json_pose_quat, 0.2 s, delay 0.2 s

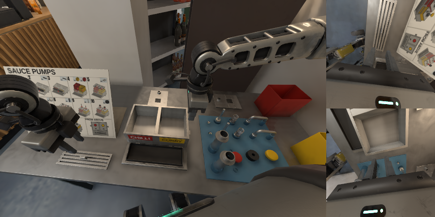R 346 -202 925, -1 -1 -100, 92 -38 -1, 22. L 354 194 908, 0 1 -100, 92 -40 -1, 30. Base. Head -17 49. Camera 115 -23 1267, 63 -19 -75, -29 -96 0
{"right": {"position": [0.346, -0.202, 0.925], "rotation": [0.000, -0.832, -0.555, 0.007], "gripper": 0.022}, "left": {"position": [0.354, 0.194, 0.908], "rotation": [0.003, -0.837, -0.547, 0.000], "gripper": 0.030}, "base": [0.000, 0.000, 0.000], "head": [-0.299, 0.851]}

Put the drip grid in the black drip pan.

{"right": {"position": [0.379, -0.313, 0.953]}, "left": {"position": [0.350, 0.189, 0.864], "rotation": [0.001, -0.835, -0.551, -0.001]}}
